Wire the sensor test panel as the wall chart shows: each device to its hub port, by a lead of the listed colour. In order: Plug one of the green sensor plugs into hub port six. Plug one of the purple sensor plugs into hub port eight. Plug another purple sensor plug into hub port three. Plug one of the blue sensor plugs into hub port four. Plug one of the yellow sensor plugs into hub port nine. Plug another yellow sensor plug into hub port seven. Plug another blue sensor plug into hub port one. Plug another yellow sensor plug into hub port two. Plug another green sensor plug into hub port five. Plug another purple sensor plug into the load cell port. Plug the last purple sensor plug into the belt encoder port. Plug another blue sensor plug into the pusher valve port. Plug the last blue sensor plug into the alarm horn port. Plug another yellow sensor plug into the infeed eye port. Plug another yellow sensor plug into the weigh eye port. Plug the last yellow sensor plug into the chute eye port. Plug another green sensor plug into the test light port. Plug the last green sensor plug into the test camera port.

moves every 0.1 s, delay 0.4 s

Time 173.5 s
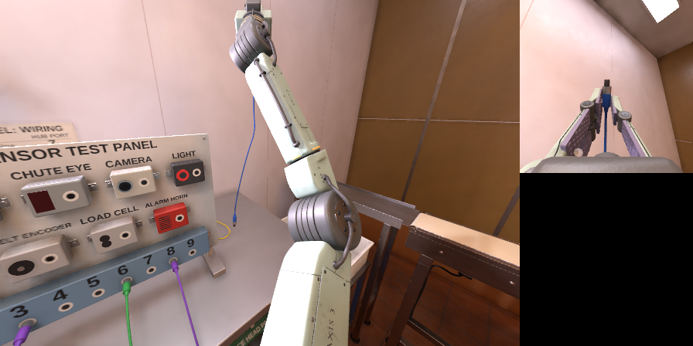C519 R499429407502439579600500498013e529542319 E478519

hold
hold
hold
hold
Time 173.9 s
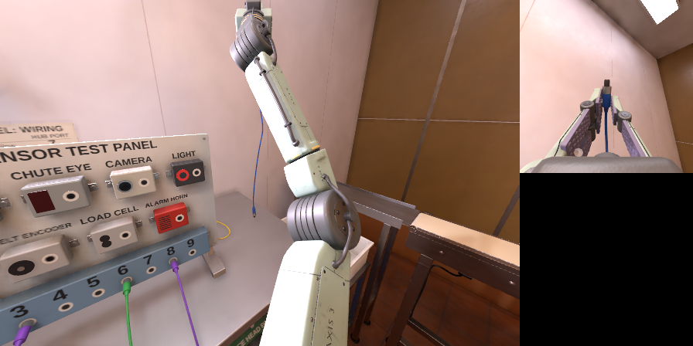C519 R499429407502439579600500498013e529541319 E478519

hold
hold
hold
hold
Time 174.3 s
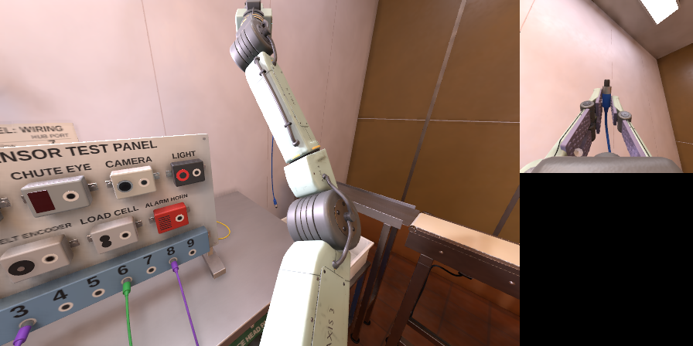C519 R499429407502439579600500498013e529542319 E478519

hold
hold
hold
hold
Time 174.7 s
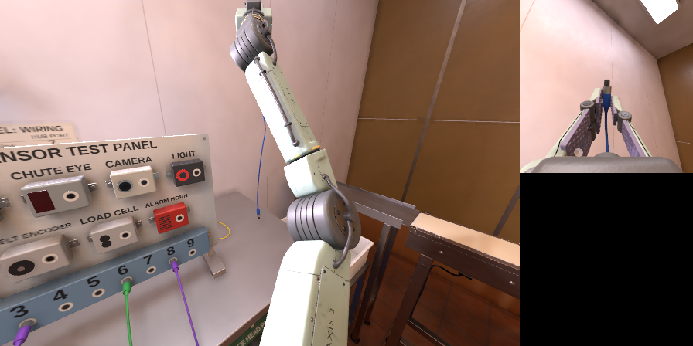C519 R499429407502439579600500498013e529542319 E478519

hold
hold
hold
hold
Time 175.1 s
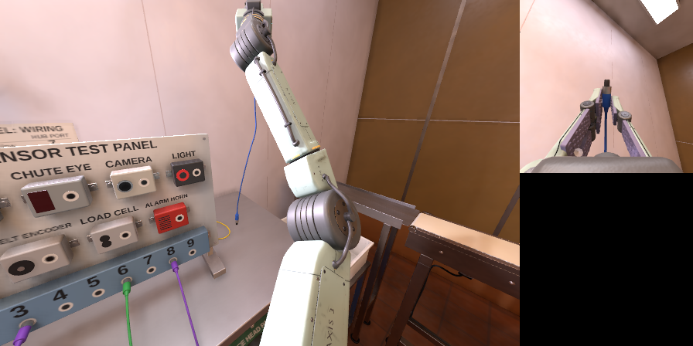C519 R499429407502439579600500498013e529542319 E478519

hold
hold
hold
hold
